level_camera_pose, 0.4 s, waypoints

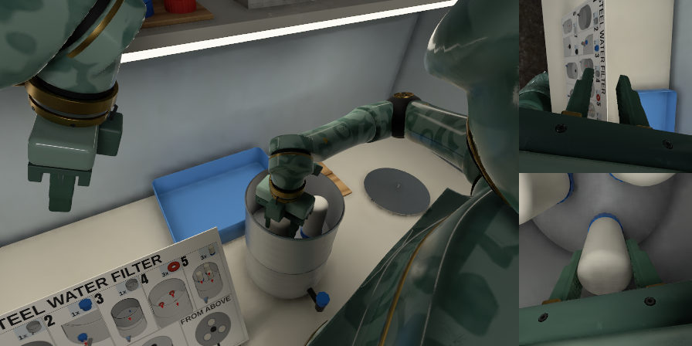R 65 555 403, -1 100 0, 83 0 -56, 48. L -218 263 240, -42 91 -3, -26 -9 96, 28. Base. Camera 784, 2 69 72, 100 -3 0
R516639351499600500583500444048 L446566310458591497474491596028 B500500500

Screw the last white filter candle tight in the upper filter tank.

R516641351500600500574500433044 L445566310
